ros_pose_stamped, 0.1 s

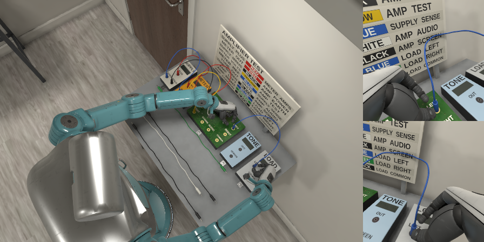R 608 -226 99, 6 50 -87, 100 -9 2, 6, tips 15 32 124, 15 62 125, 6 44 74. L 650 12 99, -6 -49 -87, -99 16 -2, 7, tips 15 -32 124, 15 -62 125, 6 -45 72. Base. Camera 184 -246 1348, 21 29 -93, 81 -59 0
right_pose: {position: {x: 0.6078, y: -0.2263, z: 0.0989}, orientation: {x: -0.711, y: -0.654, z: -0.195, w: 0.169}}
right_gripper: {position: 0.0058}
right_thumb: {thumb_x: 0.0148, thumb_y: 0.0318, thumb_z: 0.1245}
right_index: {index_x: 0.0154, index_y: 0.0617, index_z: 0.1250}
right_middle: {middle_x: 0.0062, middle_y: 0.0436, middle_z: 0.0740}
left_pose: {position: {x: 0.6495, y: 0.0119, z: 0.0990}, orientation: {x: 0.622, y: -0.739, z: 0.174, w: 0.191}}
left_gripper: {position: 0.0070}
left_thumb: {thumb_x: 0.0152, thumb_y: -0.0318, thumb_z: 0.1243}
left_index: {index_x: 0.0155, index_y: -0.0623, index_z: 0.1251}
left_middle: {middle_x: 0.0064, middle_y: -0.0454, middle_z: 0.0719}
base: {forward: 0.0000, left: 0.0000, turn_left: 0.000}

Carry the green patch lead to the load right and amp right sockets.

right_pose: {position: {x: 0.5861, y: -0.2251, z: 0.1153}, orientation: {x: -0.686, y: -0.693, z: -0.180, w: 0.131}}
right_gripper: {position: 0.0060}
right_thumb: {thumb_x: 0.0145, thumb_y: 0.0313, thumb_z: 0.1244}
right_index: {index_x: 0.0150, index_y: 0.0628, index_z: 0.1249}
right_middle: {middle_x: 0.0062, middle_y: 0.0432, middle_z: 0.0741}
left_pose: {position: {x: 0.6220, y: 0.0418, z: 0.1155}, orientation: {x: 0.592, y: -0.771, z: 0.178, w: 0.150}}
left_gripper: {position: 0.0065}
left_thumb: {thumb_x: 0.0148, thumb_y: -0.0312, thumb_z: 0.1242}
left_index: {index_x: 0.0155, index_y: -0.0613, index_z: 0.1251}
left_middle: {middle_x: 0.0064, middle_y: -0.0444, middle_z: 0.0729}
base: {forward: 0.0000, left: 0.0001, turn_left: 0.000}
